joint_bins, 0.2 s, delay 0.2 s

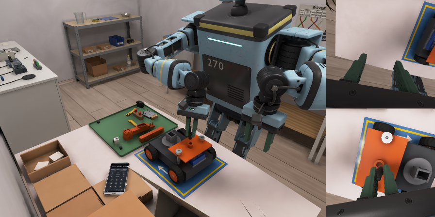R joints 91 2 -89 95 -114 86 66, 408 97 975, 21 11 -97, 46 -89 0, 13. L joints 105 72 -88 125 92 -93 53, 364 336 1051, 0 1 -100, 2 -100 -1, 55. Torso joints 496. Base. Camera 945 579 1517, -55 -66 -51, -76 65 -2

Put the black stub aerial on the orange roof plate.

127 128 127 127 127 127 128 1 128 128 128 128 128 128 128 126 128 128 128 128
